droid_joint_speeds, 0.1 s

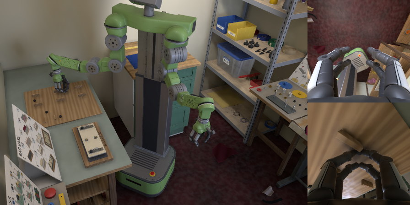R joints 79 -1 63 34 133 134 -126, 175 -616 847, 1 17 -98, -100 4 0, 11, tips 18 -12 146, 18 15 147, -18 7 144, -18 -7 144. L joints 48 -27 80 64 111 159 -150, 326 471 945, 0 0 -100, 85 -52 0, 40, tips 18 28 147, 18 -28 146, -18 -28 146, -18 28 146. Torso joints 727. Base. Camera 1453 651 2031, -74 -31 -60, -41 91 4

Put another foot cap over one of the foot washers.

[0.00, 0.00, 0.00, 0.00, 0.00, 0.00, 0.00, 1.00, 0.000, 0.000, 0.000, 0.000, 0.000, 0.000, 0.000, 0.000, 0.000, 0.000, 0.000, 0.000, 0.00, 0.00, 0.00, 0.00, 0.00, 0.00, 0.00, 0.68, 0.000, 0.000, 0.000, 0.000, 0.000, 0.000, 0.000, 0.000, 0.000, 0.000, 0.000, 0.000, 0.000, 0.000, 0.000, 0.00]
